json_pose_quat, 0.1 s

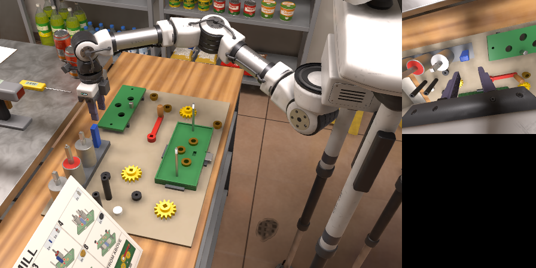R 856 7 172, -1 1 -100, 2 -100 -1, 42. Base. Camera 372 836 938, 14 -72 -68, -98 -22 3
{"arm": {"position": [0.856, 0.007, 0.172], "rotation": [0.003, -1.000, -0.011, 0.004], "gripper": 0.042}, "base": [0.000, 0.000, 0.000]}

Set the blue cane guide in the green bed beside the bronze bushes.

{"arm": {"position": [0.878, 0.012, 0.159], "rotation": [0.002, -0.999, -0.032, 0.000]}}
